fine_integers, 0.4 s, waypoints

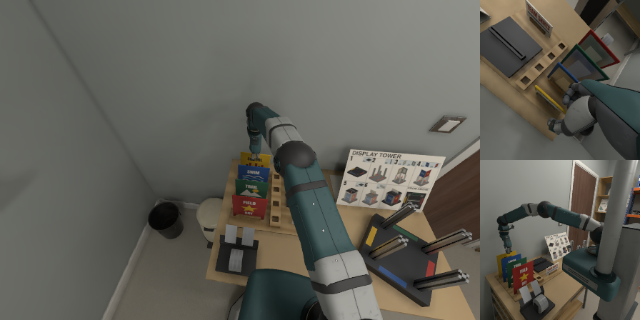R 677 322 237, 59 10 -80, -79 -13 -60, 22, tips 18 32 123, 22 67 93, 5 71 98. Base. Head 18 50. Camera 13 197 937, 61 20 -77, 30 -95 0
67671,32207,23700,-19764,16803,-5619,2224,1802,3177,12328,2244,6718,9283,477,7083,9790,0,0,0,3098,8716

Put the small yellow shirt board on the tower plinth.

67819,32823,16377,-19748,16823,-5660,2177,1805,3168,12329,2243,6800,9296,479,7077,9795,1,0,2,3098,8716
